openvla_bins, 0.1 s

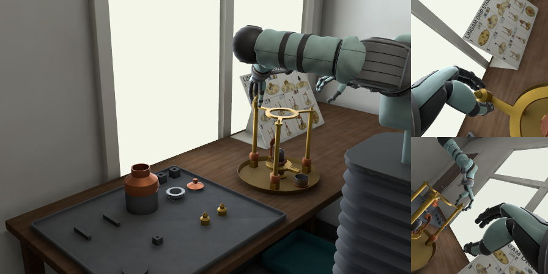R 424 -150 1662, -67 74 6, -71 -63 -31, 44, tips 12 11 105, 20 68 106, 6 67 105. L 172 -118 1567, 0 94 35, 29 33 -90, 31, tips 13 -18 105, 20 -61 105, 5 -61 105. Base. Camera 698, 0 -93 -36

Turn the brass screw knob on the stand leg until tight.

128 128 128 128 128 128 139 128 128 128 128 128 128 128 128 128 128 128 128 129 92 114 99 128 128 128 128 128 128 128 128 128 128 128 128
